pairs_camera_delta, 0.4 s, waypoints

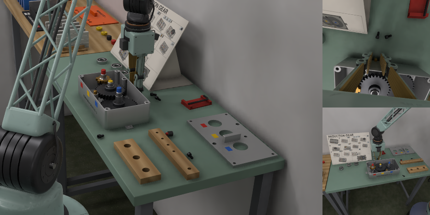R -95 -61 1909, -6 89 46, 43 43 -79, 29. Base. Camera 869, 5 -89 -46

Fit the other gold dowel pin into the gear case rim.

position x=-1 y=+2 z=+0 rotation rx=+0.2 ry=+0.1 rz=+0.0 grip=-29 | base forward=+0 left=+0 turn_left=+0.0
